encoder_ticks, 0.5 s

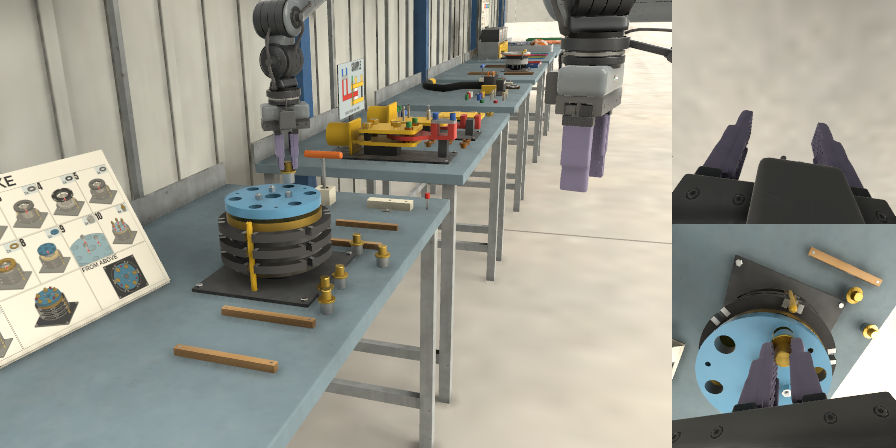R joints 81 81 -104 93 -67 -2 51, 382 -547 219, 0 0 -100, -77 64 0, 17. L joints 102 13 -119 67 -70 21 60, 599 129 332, 0 0 -100, -100 -9 0, 64. Torso joints 613. Base. Camera 1340 369 523, -73 -60 -32, -63 78 -3
2972,2970,865,3103,1283,2020,2631,17,3210,2196,699,2814,1249,2282,2731,64,613,0,0,2048

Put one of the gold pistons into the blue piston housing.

2997,2957,810,3095,1313,2024,2637,13,3210,2197,699,2815,1249,2282,2731,64,613,0,0,2048
